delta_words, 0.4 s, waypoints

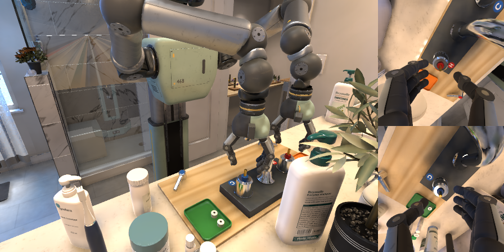R 155 319 458, 2 100 0, 97 -2 -24, 51, tips 0 -35 144, 23 34 146, 0 33 146, -23 33 147. L 325 318 567, 2 100 0, -87 2 48, 51, tips 0 35 145, 23 -33 146, 0 -33 147, -23 -33 147. Base. Camera 467, -1 41 91, 100 1 0

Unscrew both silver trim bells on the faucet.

R left 3 down 65 open 1t500500500i500499500r500500500 L down 66 away 1 open 1t500500500i500500500m500500500r500500500 B500500500
